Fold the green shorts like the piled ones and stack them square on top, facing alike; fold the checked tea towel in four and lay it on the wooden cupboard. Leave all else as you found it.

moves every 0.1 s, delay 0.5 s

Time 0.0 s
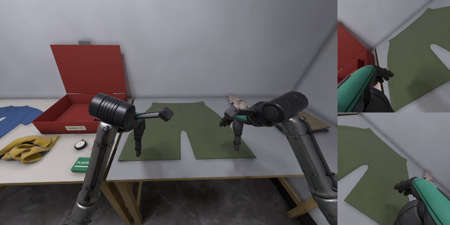C537 R558586332501600500494500600096t515488623i521606624m504606625r487607622l472604602e593593254 L476585325500600499506499400096t515512623i521394624m504394625r487393622l472396602e445600257 E496527

hold
E509500
E532501
E564503
E599505
E626506
E642507
E644507
E631506
E605505
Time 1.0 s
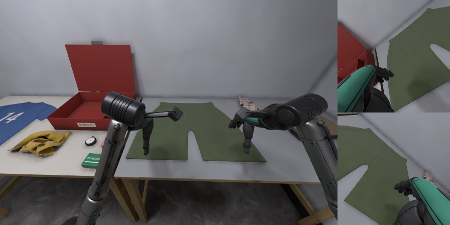C537 R573586323501600500508500600096t515488623i521606624m504606625r487607622l472604602e596593240 L490585328500600500492499400096t515512623i521394624m504394625r487393622l472396602e450600265 E504528

E570503
hold
hold
hold
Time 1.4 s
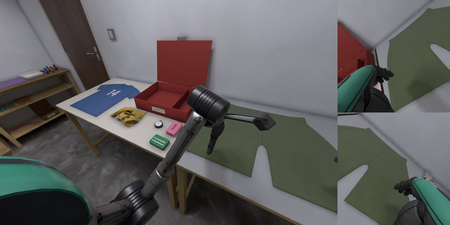C536 R612586269501600499560500580096t515488623i521606624m504606625r487607622l472604602e588593186 L545585317500600500440499420096t515512623i521394624m504394625r487393622l472396602e478600285 E537529

hold
hold
hold
hold
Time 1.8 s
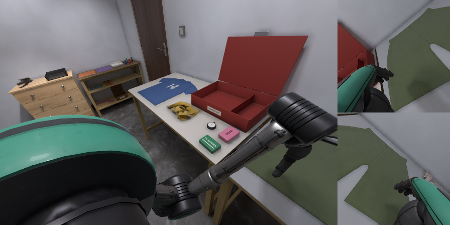C535 R619587233500600499581500558096t515488623i521606624m504606625r487607622l472604602e572593162 L570586299499600500419499442096t515512623i521394624m504394625r487393622l472396602e496601289 E555530

E492500
E474500
E448500
E419500
E392500
E367500
E347500
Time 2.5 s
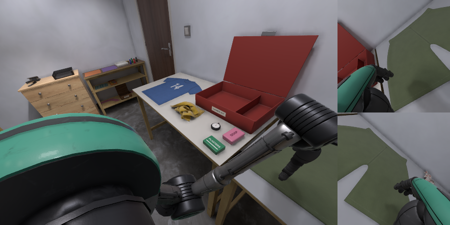C535 R619587233500600499581500558096t515488623i521606624m504606625r487607622l472604602e572593162 L570586299499600500419499442096t515512623i521394624m504394625r487393622l472396602e496601289 E554530

E332500
E323500
E322500
E326500
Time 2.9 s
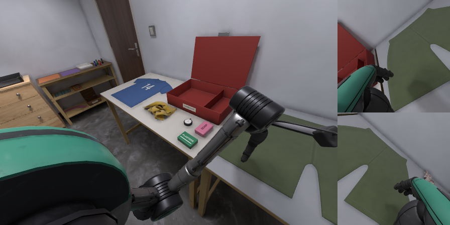C537 R611586272501600500558500582096t515488623i521606624m504606625r487607622l472604602e589593189 L542585318500600500442499418096t515512623i521394624m504394625r487393622l472396602e476600285 E535530

E337500
E354500
E376500
E403500
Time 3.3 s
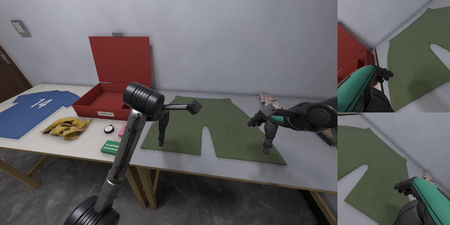C539 R557585333501600500493500600096t515488623i521606624m504606625r487607622l472604602e593592255 L475584326500600499507499400096t515512623i521394624m504394625r487393622l472396602e445600257 E496530

E434500
hold
hold
hold
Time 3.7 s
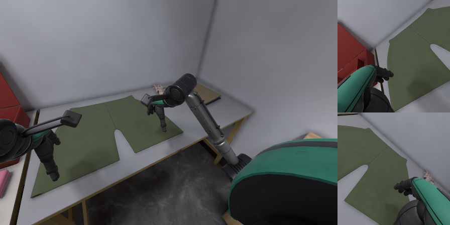C537 R479586347501600501432500574096t515488623i521606624m504606625r487607622l472604602e556593308 L420585290500600499567499426096t515512623i521394624m504394625r487393622l472396602e438601218 E457530

hold
hold
hold
hold
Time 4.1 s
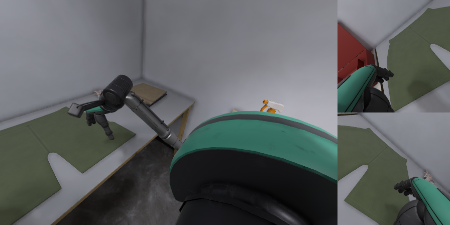C534 R447587336500600501415500552096t515488623i521606624m504606625r487607622l472604602e531594321 L406586265500600500585499448096t515512623i521394624m504394625r487393622l472396602e444601201 E441530

B501500498
B503499492
R500500500 B506497481
B509495469
B513493457
B516491447
B518490437
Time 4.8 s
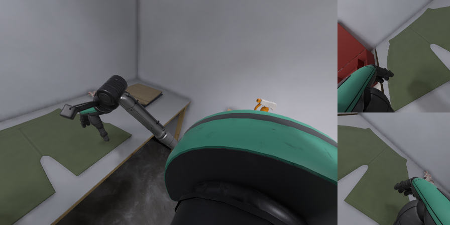C534 R446587336500600501414500551096t515488623i521606624m504606625r487607622l472604602e530594321 L405586264500600500586500449096t515512623i521394624m504394625r487393622l472396602e444601201 E440530

B520489430
L501499500 B523488424
B524487420
B524486417
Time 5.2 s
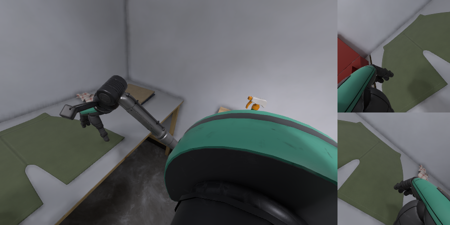C534 R446587336500600501414500551096t515488623i521606624m504606625r487607622l472604602e532594322 L405586264500600500586500449096t515512623i521394624m504394625r487393622l472396602e443601203 E440530

B524486416
B524486418
B523487421
B522488426
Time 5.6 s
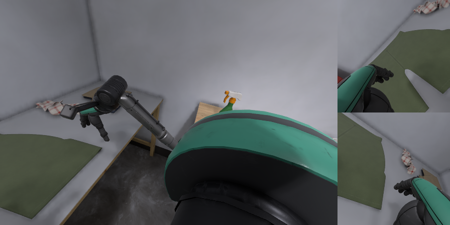C534 R446587336500600501414500551096t515488623i521606624m504606625r487607622l472604602e532594322 L405586264500600500586500449096t515512623i521394624m504394625r487393622l472396602e443601204 E440530

B520489432
B518490441
B515492451
B512494461
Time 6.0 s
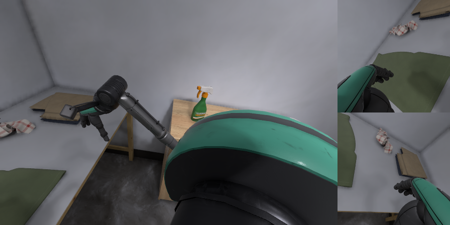C534 R446587336500600501414500551096t515488623i521606624m504606625r487607622l472604602e532594321 L405586264500600499586499449096t515512623i521394624m504394625r487393622l472396602e443601204 E440530

B508496473
B505498485
hold
hold
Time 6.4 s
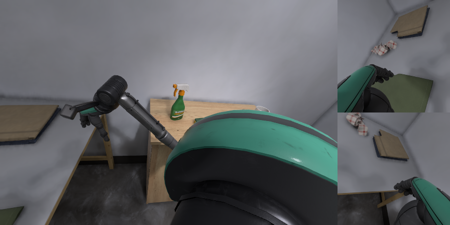C534 R446587336500600501414500551096t515488623i521606624m504606625r487607622l472604602e531594321 L405586264500600499586499449096t515512623i521394624m504394625r487393622l472396602e443601202 E440530

hold
hold
hold
E507500
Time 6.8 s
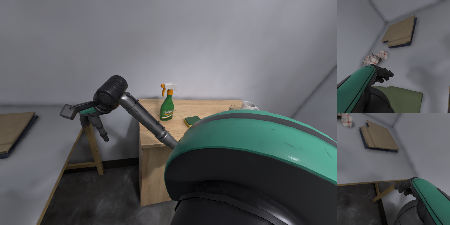C534 R446587336500600501414500551096t515488623i521606624m504606625r487607622l472604602e530594321 L405586264500600499586499449096t515512623i521394624m504394625r487393622l472396602e444601200 E440530

E528499
E560497
E595495
E624494
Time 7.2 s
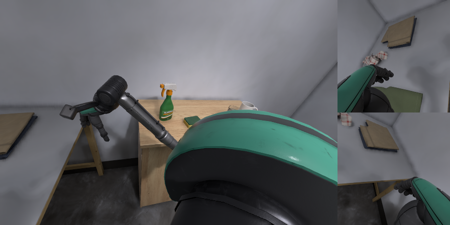C534 R446587336500600501414500551096t515488623i521606624m504606625r487607622l472604602e530594321 L405586264500600500586499449096t515512623i521394624m504394625r487393622l472396602e444601200 E440530

E642493
E646493
E636493
E612494
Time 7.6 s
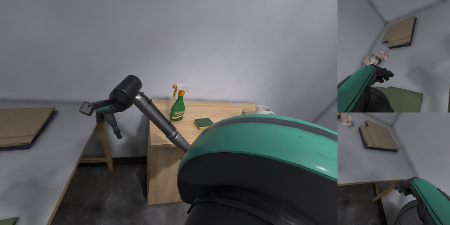C535 R467587344501600501425500566096t515488623i521606624m504606625r487607622l472604602e547594313 L414586281500600500575499434096t515512623i521394624m504394625r487393622l472396602e440601211 E451529

E577496
hold
hold
hold
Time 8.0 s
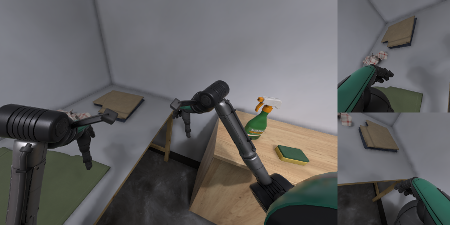C537 R536586342501600500474500597096t515488623i521606624m504606625r487607622l472604602e586593272 L457585319500600499526499403096t515512623i521394624m504394625r487393622l472396602e440600246 E485528

hold
hold
hold
hold
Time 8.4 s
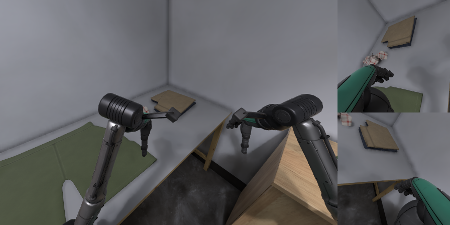C536 R565586328501600500500500600096t515488623i521606624m504606625r487607622l472604602e595593248 L482585326500600499500499400096t515512623i521394624m504394625r487393622l472396602e447601261 E500527

R497499501500497500500t500505501i500495501m500494500r500495500l500496502 L493499503500501501500t500495501i500505501m500506500r500506500l500504502e490498504
R493499503500493500500t500511501i500489501m500489500r500489500l500492504 L486498508t500489501i500511501m500511500r500511500l500508504e478495509
R488499505500489500500t500511501i500488501m500488500r500488500l500493504 L478497512500502502500t500489501i500512501m500512500r500512500l500507504e468492512
R485499506500486500500t500512500i500488500m500488500r500488500l500495502 L472497515500503502500t500488500i500512500m500512500r500512500l500505502e462489512
R483498506500483501500t500512500i500489500m500488500r500488500l501494503 L468497518501504502500t500488500i500511500m500512500r500512500l501506503e461488509
R481497506500482501500t500512500i500489500m500488500r500488500l501492503 L465496519501504502500t500488500i500511500m500512500r500512500l501508503e469490505
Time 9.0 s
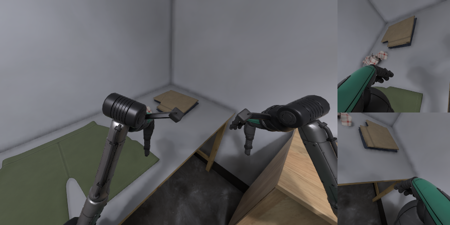C536 R564586328501600500498500600096t515491624i521602625m504603625r488603622l472602604e595593248 L481585327499600500499500400096t515509624i521398625m504397625r488397622l472398604e446600262 E500527

R480498505500481500500t500507500i500494500r500493500l500490502 L465496519501504503500t500493500i500506500m500507500r500507500l500510502
R479498505500481500500t500511500i500495500m500498500r500495500l500490501 L465497519500504503500t500489500i500505500m500502500r500505500l500510501
R479499505500481501500t500501500i500498500m500498500r500498500l500499500 L466498520500504503500t499500500i500501500m500502500r500502500l500501500
R478499505500482501500t500503500i500496500m500496500r500496500l500497500 L466498520501504503500t500497500i500504500m500504500r500503500l500503500
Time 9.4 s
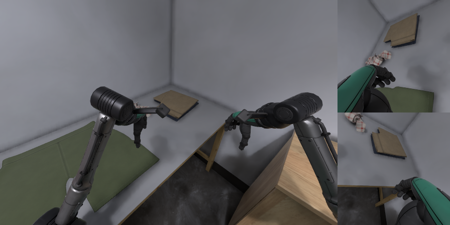C536 R558586331500600500477500597064t515507624i521586626m504586625r488587622l472593608e594592251 L469584334496600500494500400064t515493624i521414626m504414625r488413622l472407608e432596266 E500527

R477499505500482500500t501512498i500492499m500495499l500496500 L467498520501503503500t501488498i500508499m500505499l500504500
R477499504501481500500t500501500i500498500m500498500r500498500l500499500 L468498519501503503500t500499500i500502500m500502500r500502500l500501500
R477499504501481501500t500498500l500499500 L468498519501504503500t500502500m500501500l500501500
R477499503500481501500 L469498519501504503500
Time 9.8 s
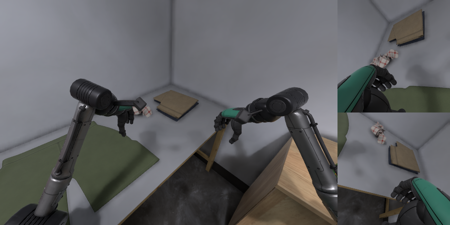C536 R551585333501600500454501589050t515516625i521580626m504581625r488580622l472584609e592591256 L457583341492600500489499401050t515484625i521420626m504418625r488420622l472416609e424593267 E500527

R476499503500482500500 L470499519501504503500
R476500503500482500500 L471499519501504503500
R475500503500481501500 L472499519501504503500
R476500502500481501500 L472499519501503504500
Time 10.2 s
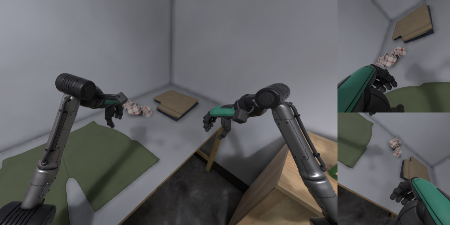C536 R541585335500600500432500573044t515518624i521576626m504578625r488578622l472582610e589589262 L443583350488599502484500401044t515482624i521423626m504422625r488422622l472418609e418590269 E500527

R475500502500481500500 L472499519502503503500
R474500501500482500500 L472500519502504503500
R473500501500482500500 L473500519502504503500
R472500500500481500500 L474501518501504503500
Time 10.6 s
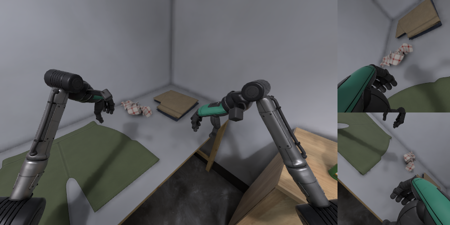C536 R531585336500600500415500553046t515517624i521577626m504578625r488578622l472580609e585587268 L431583358484599503478499402046t515484624i521423626m504423625r488422622l473420609e413585270 E500527

R472500499500481500500 L474501518502503503500
R471501498500481501500 L475501518502503503500
R471501498500482501500 L476502518502504503500
R470501498500482500500e482488514 L476502518501504503500
